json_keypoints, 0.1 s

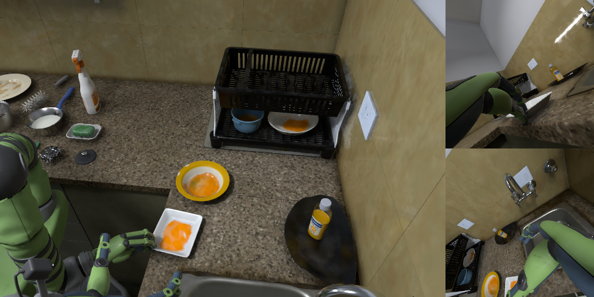R 555 -100 1198, 6 89 -45, 89 -25 -38, 118, tips 15 -28 141, 23 110 144, 6 110 144. L 464 106 873, 61 53 -58, -44 -38 -81, 2, tips 13 -31 146, 23 -47 144, 7 -49 144. Camera 726 -355 1714, -8 72 -68, 99 12 0
{"right": {"points": [547.7, -206.6, 1252.7, 493.0, -82.6, 1224.4, 616.3, -117.0, 1172.5], "thumb": [15.1, -27.7, 140.8], "index": [23.2, 110.2, 143.8], "middle": [6.2, 110.4, 143.8]}, "left": {"points": [389.8, 42.0, 943.1, 458.7, 101.9, 864.5, 468.3, 110.1, 882.1], "thumb": [13.3, -31.4, 146.4], "index": [23.4, -47.0, 143.6], "middle": [7.1, -49.1, 143.8]}}

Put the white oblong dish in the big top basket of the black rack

{"right": {"points": [548.4, -206.4, 1252.8, 493.7, -82.4, 1224.3, 617.0, -116.9, 1172.5]}, "left": {"points": [389.6, 40.7, 983.7, 463.6, 104.7, 913.5, 471.4, 111.4, 930.7], "thumb": [16.7, -56.0, 143.4], "index": [19.3, -33.0, 136.3], "middle": [6.0, -39.7, 139.0]}}
